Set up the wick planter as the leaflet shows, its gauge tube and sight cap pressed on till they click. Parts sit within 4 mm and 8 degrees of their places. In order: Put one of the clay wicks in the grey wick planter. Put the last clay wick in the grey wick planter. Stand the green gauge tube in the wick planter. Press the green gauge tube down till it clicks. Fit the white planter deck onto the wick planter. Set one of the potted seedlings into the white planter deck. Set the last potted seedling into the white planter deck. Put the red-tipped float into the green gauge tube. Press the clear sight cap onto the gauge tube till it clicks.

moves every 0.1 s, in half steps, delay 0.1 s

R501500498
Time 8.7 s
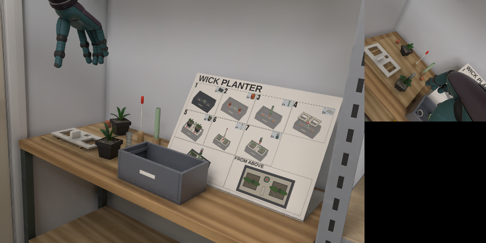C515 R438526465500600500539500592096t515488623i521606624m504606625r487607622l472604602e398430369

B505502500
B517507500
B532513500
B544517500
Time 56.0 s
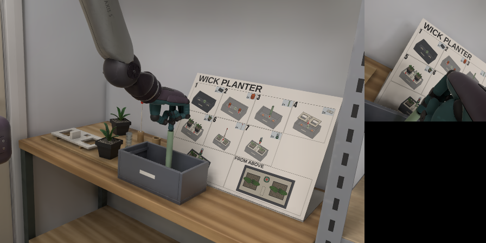C515 R496563474518594528570468564000t521544580i518546624m506544574r490540567l478539560e441444411

R495440496499500502500i500501501
Ri500503501
R499482497
hold
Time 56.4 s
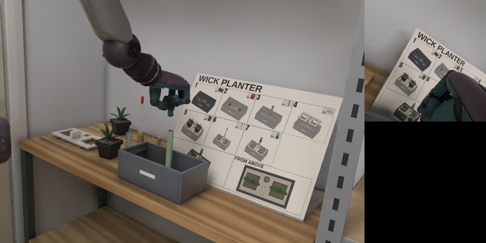C515 R495554474517595527571469564000t521544580i518546624m506544574r490540567l478539560e435440407

hold
hold
hold
Rt500501506i499509503m500500503
Rt498494526i499521504m499503519r500498511l500499504
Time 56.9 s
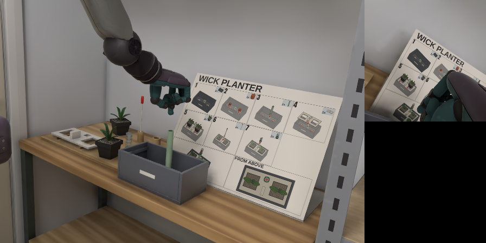C515 R495554474517595527570469564000t521544582i518548625m506543575r490540567l478539560e435440407

Rt496471542i499540504m498524541r499505534l501499523
Rt495448534i503545500m498547543r498539552l498522545
Rt496454516i504538496m499557528r496565540l493557539
Rt498472500i504522495m500533509r498557517l493559518
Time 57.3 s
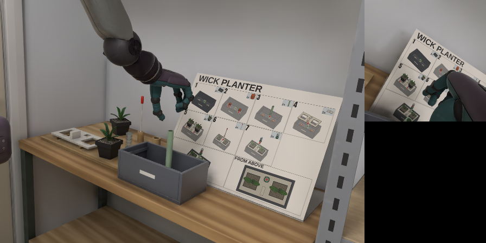C515 R495554474517595527570469564079t516498625i519596627m504588625r487576622l475562607e435440407

Rt499489497m500518500r501529501l498541496
Rt500496499m500507499r501510498l500517493
hold
Rm500502500
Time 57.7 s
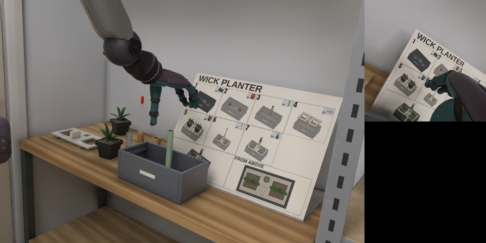C515 R495554474517595527570469564096t515488623i521602626m504606625r487607621l472602603e435440407

R497498501t500505501i500498500m500494500r500495500l500496502
R477500516497488497500t500511501i500491500m500487500r500487500l500490505
R452504533495474491500t500515501m500488500r500487500l500489505
R429506549493462486500t500513500i500493498m500488500r500488500l500489503
R420508555493458486500t500512500i500492499m500488500r500488500l500488501
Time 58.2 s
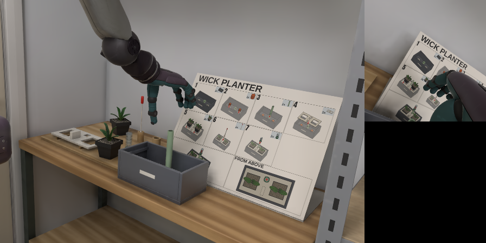C515 R491555477517595527564468570077t515501624i521592626m504593625r487593621l472591609e435440409

R416508558493456486500t500513500i500489500m500488500r500488500l500489500
R415508560493454486500t500513500i500487500m500488500r500488500l500490499
R415508560494454484500t500511500i500488500m500488500r500488500l500491500
R418508559492454483500t500509500i500488500m500489500r500489500l500495500
